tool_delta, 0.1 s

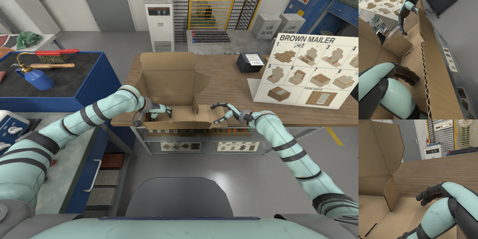R 164 460 321, -85 53 -1, -2 -2 100, 70, tips 12 -2 105, 18 80 105, 4 80 105. L -83 480 308, 1 100 1, -91 1 -42, 73, tips 13 4 104, 17 -82 105, 4 -82 104. Base. Head 0 50. Camera 1354, 0 84 54, 100 0 0

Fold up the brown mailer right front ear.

R498484501496500503499t500500500i500499500m500500500 L500501508497501500501t499499500i501500500m500498503
